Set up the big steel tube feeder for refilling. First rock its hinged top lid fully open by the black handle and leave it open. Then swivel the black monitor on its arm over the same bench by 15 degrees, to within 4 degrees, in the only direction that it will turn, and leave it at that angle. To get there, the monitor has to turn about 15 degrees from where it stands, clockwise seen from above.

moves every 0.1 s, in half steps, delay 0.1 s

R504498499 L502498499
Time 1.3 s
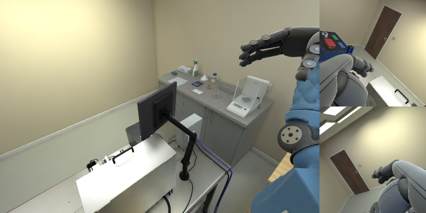C537 R555529321415538463456488589096t517487622i529606624m506607625r482607621e641545379 L503573252490548587599494515096t517513622i529394624m506393625r482393621e525602157

R510504507499502496500t500506502i499494501m500494500r501494500
R521510521500506492500t500511502i499489501m500488500r501488500
R531518536500512485500t500512501i499489501m500488500r501488500
R540528549499516481500t500511500i499488500m500488500r501489500
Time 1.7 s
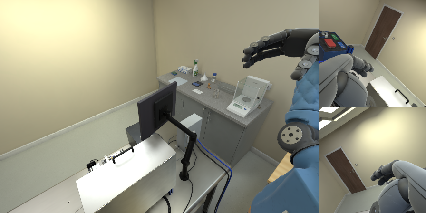C537 R559531326416544467459491591082t517497624i528595625m506597625r483596621e642547380 L503573252490548587599494515096t517513622i529394624m506393625r482393621e525602157

R545534559498518477500t500510500i499488500m500488500r501488500
R548542570500520473500t500511500i499489500m500488500r501488500
R549546577498520472500t500513500i499489500m500488500r501488500e510540524
R546546578498520472500t500511500i499489500m500488500r501489500e525544516
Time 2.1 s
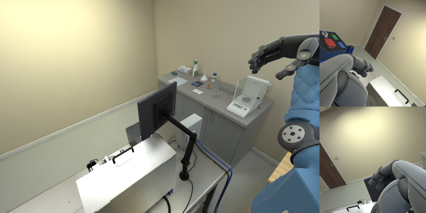C537 R569541341422559478472499596055t517510624i527582625m506582625r484582621e644555386 L503573252490548587599494515096t517513622i529394624m506393625r482393621e525602157

R544548579500520473500t500509500i500495500m500495500r500495500e533546509
R542548579499518475500t500502500i500496500m500496500r500496500e533548509
R533550580499516475500t500502500e526550512
R525554584498514477500t500502500i500497500e516556515
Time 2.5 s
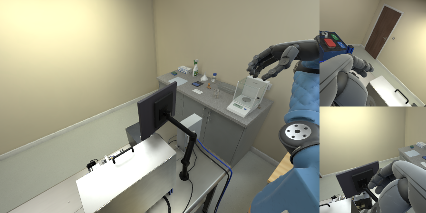C537 R578553360433573486485505599041t517517624i526575625m506575625r485575621e650567389 L503573252490548587599494515096t517513622i529394624m506393625r482393621e525602157

R515556586498512479500t501512498i499493499m500496499e512558516
R503558584499510481500t500503500i500498500m500499500e513556512
R487560580503506484500t500499500i500502500e517552505
R472560575506500487500e530538490
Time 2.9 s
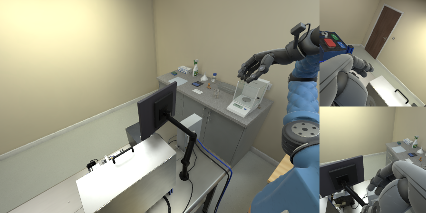C537 R578567379443581488491508599033t517523623i526571625m506573624r485574621e653580392 L503573252490549587599494515096t517513622i529394624m506393625r482393621e525602157

R456560564509496492500m500501500e536516477
R439558551509492496500e524500482
R425554535513490500500e496494501
R415548521514488502500e469496520
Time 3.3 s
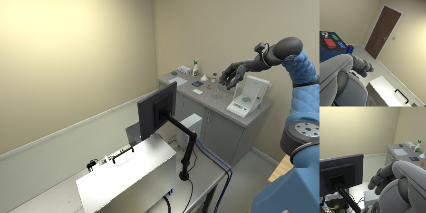C537 R565580391447584490486503599038t517520624i526574625m506574625r485574621e657582390 L503573252490548587599494515096t517513622i529394624m506393625r482393621e525602157

R406544508516486503500
R403542497517484505500 L502498499
R403538489517484505500
R404534478517486505500
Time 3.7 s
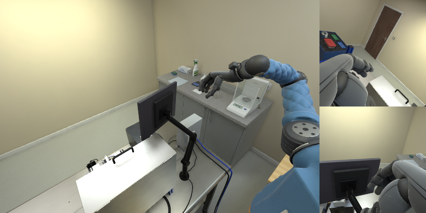C537 R543590392447585494474491596038t517520624i526574625m506574625r485574621e643582398 L503573252490549587599494515096t517513622i529394624m506393625r482393621e525602157

R404532472519488506500
R405532468519488506500
R406532464519488506500
R407530462520490504500e357584511
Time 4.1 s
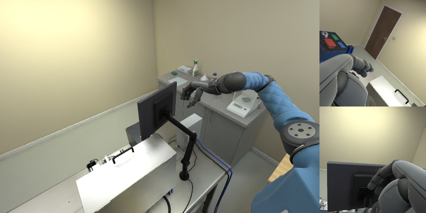C537 R521598386445584501465476591038t517520624i526574625m506574625r485574621e615594406 L503573252490549587599494515096t517513622i529394624m506393625r482393621e525602157

R410528459520492502500
R411526453522492502500
R413530450522492502500
R413528448523494500500e400534465
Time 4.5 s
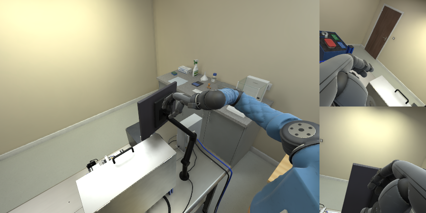C537 R500605377444582511460462583038t517520624i526574625m506574625r485574621e587608401 L503573252490549587599494515096t517513622i529394624m506393625r482393621e525602157

R413528448523496500500e409508463
R416530446523496500500e419488464
R423530449523496500500e427462464
R436524456519498499500e440442470
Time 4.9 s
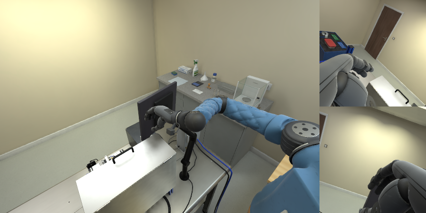C537 R481613365445580524457448574038t517520624i526574625m506574625r485574621e569606393 L503573252490549587599494515096t517513622i529394624m506393625r482393621e525602157

R444522463517500499500e445442467
R439528457519500499500e435444450 Le500502500
R428534448521502498500e419450427
R429536450522504496500e425464422
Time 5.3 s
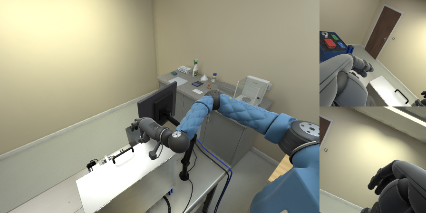C537 R466619356446576536456438565038t517520624i526574625m506574625r485574621e554593382 L503573252490548587599494515096t517513622i529394624m506393625r482393621e525602157

R439534457520504497500e438478426
R456532471515502498500e451486434
R472530483509502498500e468488451
R487518494504502499500
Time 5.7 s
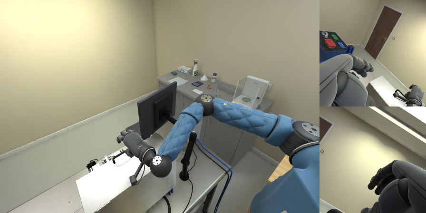C537 R454627350449572547457431558038t517520624i526574625m506574625r485574621e543589368 L503573251490548587599494515096t517513622i529394624m506393625r482393621e525602157

hold
hold
R502498501
hold
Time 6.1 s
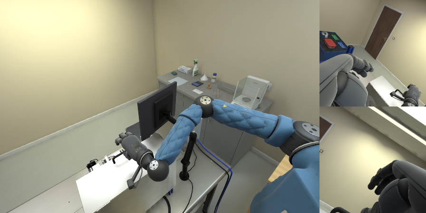C537 R453628349449572548457431558038t517520624i526574625m506574625r485574621e542589366 L503573252490548587599494515096t517513622i529394624m506393625r482393621e525602157

hold
hold
hold
R508496502
hold
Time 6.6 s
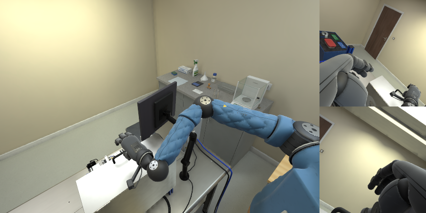C537 R454628349449572548457431558038t517520624i526574625m506574625r485574621e542589367 L503573252490548587599494515096t517513622i529394624m506393625r482393621e525602157

hold
hold
R499510502t500504500i500496500m500497500r500496500e496496493
R496526505t500505500i500495500m500495500r500495500e492494485
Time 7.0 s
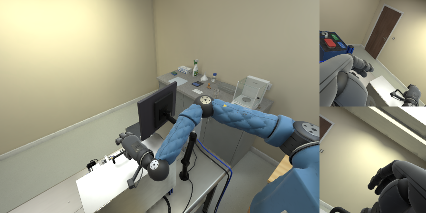C537 R454629350449572547457431558037t517520624i526573625m506574625r485574621e542589366 L503573252490548587599494515096t517513622i529394624m506393625r482393621e525602157

R491536508m500495500r500495500e490498483
R490542512t500509498i500495499m500498499e487506480
R490540514t500501500i500499500m500499500
R490534512t500506499i500496499m500498500
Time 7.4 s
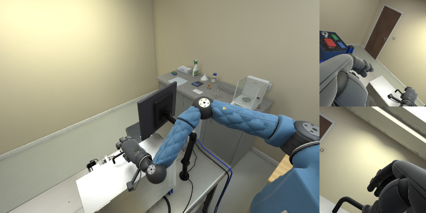C537 R451638352449572548457431558024t517528623i525568624m506569624r485569621e540590363 L503573252490548587599494515096t517513622i529394624m506393625r482393621e525602157

R490526512t500497501i500501501m500500501
R493518510i500501500
R498508506
hold
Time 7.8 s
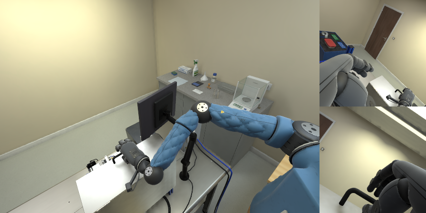C537 R449643354449572548457431558026t517526624i525568624m506569625r485569621e539593362 L503573252490548587599494515096t517513622i529394624m506393625r482393621e525602157

hold
R501500502t500503500i500498500m500497500r500497500
R499502504t500505500i500496500m500494500r500495500
R499502502r500495500
R501502502t500505500i500496500m500494500r500494500
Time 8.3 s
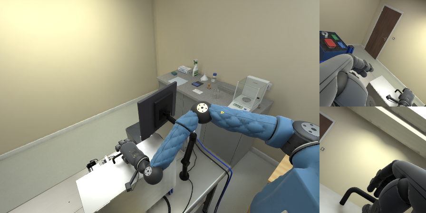C537 R448643355449572548457431558020t517529624i525566624m506565625r486565621e539593362 L503573252490548587599494515096t517513622i529394624m506393625r482393621e525602157

Rt500504500i500496500m500494500r500494500
Rt500504500i500496500m500494500r501494500
R502498501t500504500i500496500m500494499r501494500
Rt499504500i500496500m500494499r501494500
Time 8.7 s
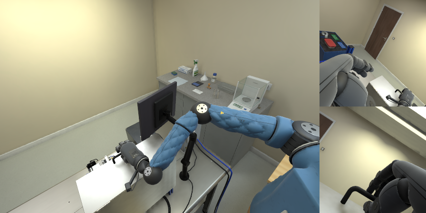C537 R448644355449572548457431558010t517534624i525561624m506558625r486558621e539594362 L503573252490548587599494515096t517513622i529394624m506393625r482393621e525602157

R502498501t499505500i500496500m500494500r501494500
Rt500505500i500496500
R504494501t500500499i500495500
R504488499t500499499i500495500
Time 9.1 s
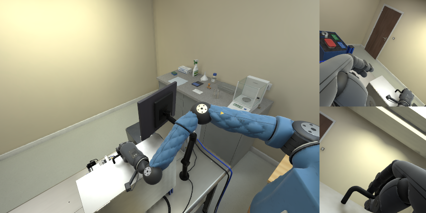C537 R448644355449572548457431558001t516537624i524557625m506552625r487553622e539594362 L503573252490548587599494515096t517513622i529394624m506393625r482393621e525602157

R507478496501500502500t500502499r500498499
R511466491503500503500t502519494i500495497m500496497r500497499
R515454486503500503500t505534487i499488494m500492496r500495498
R519446478505500504500t507542478i499482490m500488493r501494497
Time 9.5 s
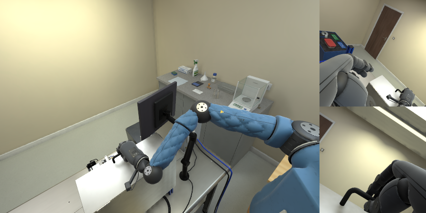C537 R448640354448570548457430557001t516536624i524554624m506552625r487552622e540590363 L503573252490549587599494515096t517513622i529394624m506393625r482393621e525602157

R525438472505500504500t506538480r501493497e502464494
R529432465505500506500t505531483i498481491e499450483
R535434460507500506500i498481491e498450479
R539438453508500507500e498450472
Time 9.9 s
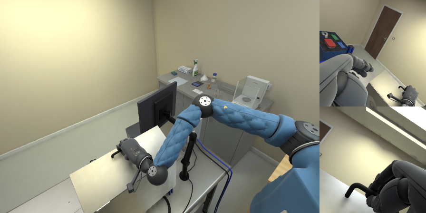C537 R453628347446567551459426554000t516543622i524552623m506548623r487548620e540581360 L503573252490548587599494515096t517513622i529394624m506393625r482393621e525602157

R545444446507502506500e495448459
R548450441507502506500t506531483e496444449
R551460440507500504500e495454446
R552468436507500506500t506532482i499484491e494460442
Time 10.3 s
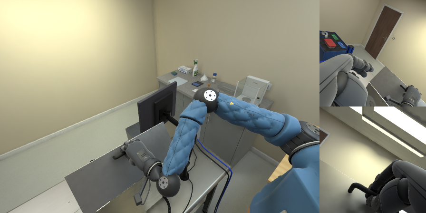C537 R462619335443562554462422549000t516543622i524551623m506548623r487546619e539570351 L503573252490548587599494515096t517513622i529394624m506393625r482393621e525602157

R554476435507502506500e491476439
R556482435507502506500i499484492e491484437
R551490438505500504500t506534481e497474426
R547494445505500504500e502468415
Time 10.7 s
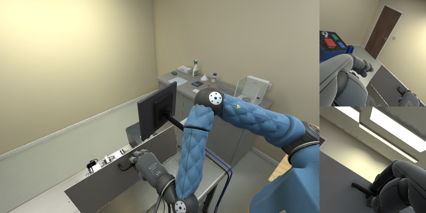C537 R472618322441556558466418545000t516541623i524550622m506547623r488546619e538565337 L502573252490549587599494515096t517513622i529394624m506393625r482393621e525602157

R543496454505500506500e504474422
R536496463e506482437
R529492471501500502500e505492456
R525490478m500493496e503496470
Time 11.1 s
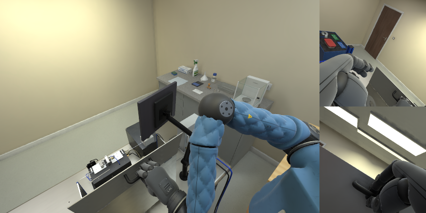C537 R478621314439553560468415542000t516541623i524550623m506547623r488545619e538562323 L502573252490549587599494515096t517513622i529394624m506393625r482393621e525602157

R519486485e503496484
Re502498492
hold
hold
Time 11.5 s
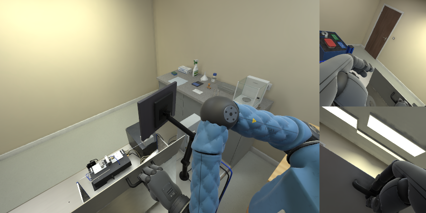C537 R479621313439552560468415542000t516541623i524550623m506547623r488546619e538561321 L503573252490549587599494515096t517513622i529394624m506393625r482393621e525601157

R513488491t503519492i499492496m500496498
R515488490t500501500i500499500m500499500r500499500
R516486488t500499500i500501500m500501500r500501500
Rt500499500i500501500m500502500r500502500
R514492489t500501499i500501499m500502499r500502499e503496490
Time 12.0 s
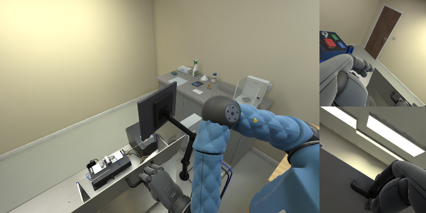C537 R480620312439552560469415542000t516535624i524553624m506550624r487550621e539561321 L503573252490548587599494515096t517513622i529394624m506393625r482393621e525602157

R512494489t500502499i500501499m500502499r500501499e503494488
R515492486t501496498i501508499m500510500r499509499e506492487
R522488481t501491498i502516500m500516499r499514499e508490479
R528482475t502491498i501516501m500517499r499513499e514482475
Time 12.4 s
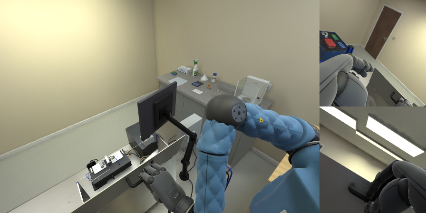C537 R483618309438552559469415542015t516530623i525561623m506560624r486559620e540558318 L503573252490548587599494515096t517513622i529394624m506393625r482393621e525602157

R531478473t501494500i501507501m500509500r499510500e517476470
R533476472t500499501i500500501m500502501r500504501e523472465
R535472473t500502501e525472466
R532476476e520478473
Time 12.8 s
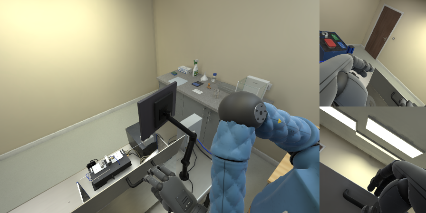C537 R489612302439552559468415542028t517524623i525569624m506569624r485568621e545552311 L503573251490548587599494515096t517513622i529394624m506393625r482393621e525602157

R524480482m500499500e516484482
R514488494
hold
R503498503
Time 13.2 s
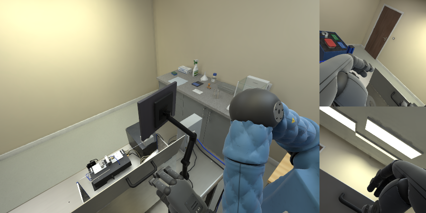C537 R492610300439552559468415542026t517526623i525568625m506568625r486568621e548549309 L503573251490548587599494515096t517513622i529394624m506393625r482393621e525602157

hold
R505496504t500497500i500503500m500503500r500503500
R513484514497504497500t500491500i501509500m500509500r499509500
R521472529490506491500t500487500i501512500m500512500r499512500
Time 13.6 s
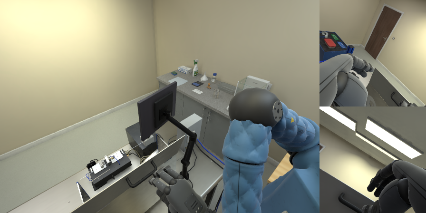C537 R493609301441554560468416544032t517523624i526571625m506571625r485572621e548548310 L503573251490548587599494515096t517513622i529394624m506393625r482393621e525602157

R527462543485506487500m500510500e515468569
R531456553483508487500e522466583
R532450563480508484500r500502500e548450579
R532448570476506481500e564444589
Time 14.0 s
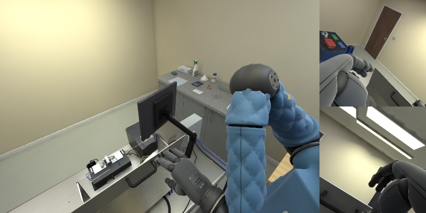C537 R499600311450568554462427556052t517513624i527580625m506581625r484581621e556538327 L503573252490548587599494515096t517513622i529394624m506393625r482393621e525602157

R531448578475504480500e566460615
R528452589473502480500e572482633
R523458600473498480500e578502641
R517464605472494481500e576528647
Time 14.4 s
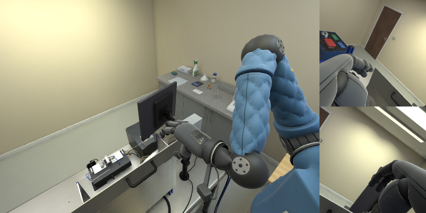C537 R505591330463584539452447570052t517512623i527580625m506581625r484581621e572533356 L503573251490548587599494515096t517513622i529394624m506393625r482393621e525602157

R513472606473490484500e574550640
R509480607477488487500e566572630
R504484607480488490500e558590617
R502490607482488491500e551600598
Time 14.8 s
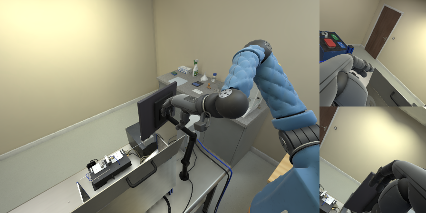C537 R507587353470594518440466573052t517512623i527580625m506581625r484581621e588548385 L503573252490548587599494515096t517513622i529394624m506393625r482393621e525602157

R501494604485486494500e553594576
R501498604488486497500e552582557
R501498602492488498500e542578543
R503500603496490499500
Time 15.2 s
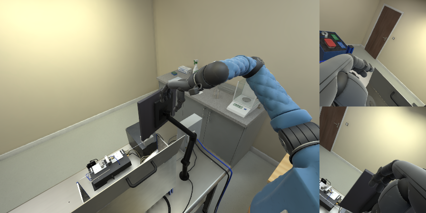C537 R506586376472596506432476569052t517512623i527580625m506581625r484581621e599568400 L503573252490548587599494515096t517513622i529394624m506393625r482393621e525602157

R504502601499490502500
R504500599503492505500
R506500600505494506500
R509502598507494506500
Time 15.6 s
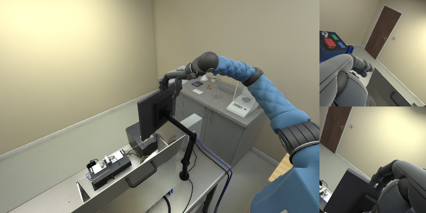C537 R507587399470595504428474564052t517512623i527580625m506581625r484581621e607581404 L503573252490549587599494515096t517513622i529394624m506393625r482393621e525602157

R513502598510496507500
R515500598514500510500
R516502596516502511500
R518504595518502511500
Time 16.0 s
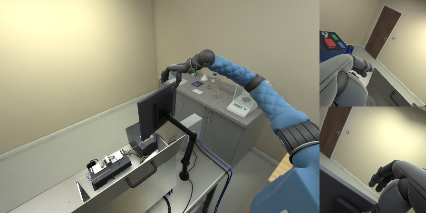C537 R509589423464592512429464560052t517512623i527580625m506581625r484581621e614590405 L503573252490549587599494515096t517513622i529394624m506393625r482393621e525602157

R523504594519504512500
R525508593521508512500
R524518584521510512500
R524530569520508510500e521538498 Le502502501
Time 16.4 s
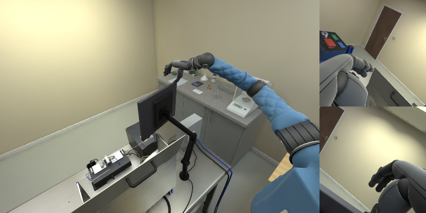C537 R513591444457586528436449557052t517512623i527580625m506581625r484581621e619598405 L503573252490549587599494515096t517513622i529394624m506393625r482393621e525602157

R517544542513506506500e518536497
R506554514505504504500
R502554501
R501542496501500502500
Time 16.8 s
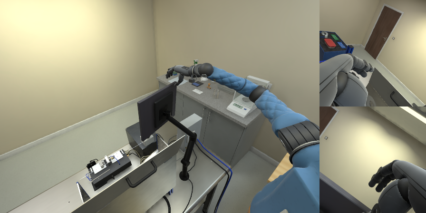C537 R515603451456583535439444555052t517512623i527580625m506581625r484581621e623604404 L503573252490549587599494515096t517513622i529394624m506393625r482393621e525602157

R503532497
R503522497
R503510497
hold
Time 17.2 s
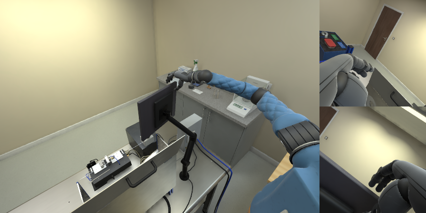C537 R515609451455582535439443555052t517512623i527580625m506581625r484581621e625606404 L503573252490549587599494515096t517513622i529394624m506393625r482393621e525602157

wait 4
R502494494
R502494492
hold
R503496497
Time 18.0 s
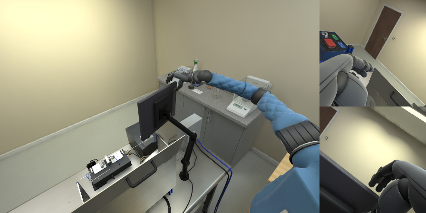C537 R515609450455582535439443555052t517512623i527580625m506581625r484581621e625606404 L503573252490549587599494515096t517513622i529394624m506393625r482393621e525602157

hold
Rt500503500i500498500m500498500r500498500
R503498497t500506500i500495500m500495500r500495500
R503500497
Rt500505500i500495500m500495500r500495500
R501498496t500504500i500495500m500495500r500495500
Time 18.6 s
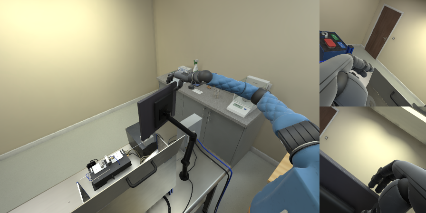C537 R515609451455582535439443555043t517517624i526576625m506577625r485577621e625606404 L503573252490549587599494515096t517513622i529394624m506393625r482393621e525602157

R501498496i500495500m500495500r500495500
R503498497t500503500i500496500m500495500r500495500
R503498497t500504500i500496500m500495500r500495500
R503498497t500504500i500496500m500495500r500495500
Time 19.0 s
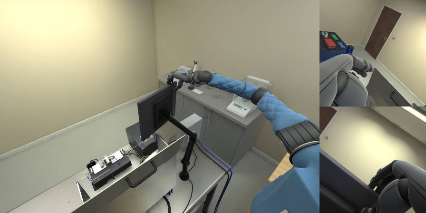C537 R515610451455582535439443555033t517521624i526570625m506571625r485571621e625606404 L503573252490549587599494515096t517513622i529394624m506393625r482393621e525602157

Rt500504500i500496500m500495500r500499500
Rt500504500i500495500m500495500
R508498494500502500500t500504500i500495500m500499500r500501500
R510498493500506500500t500504500i500501500
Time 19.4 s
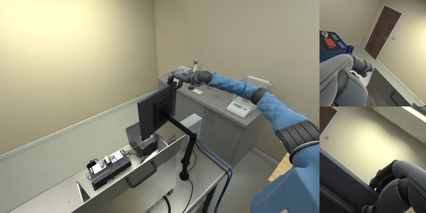C537 R515610451455582535439443555024t517526624i525567625m506566625r485570621e625606404 L503573252490549587599494515096t517513622i529394624m506393625r482393621e525602157

R515498492500510500500t500504500m500500499
R519496491500512500500t500505500
R522496490500514500500i500499500
R524496488500516500500t500500499r500498499e501512498
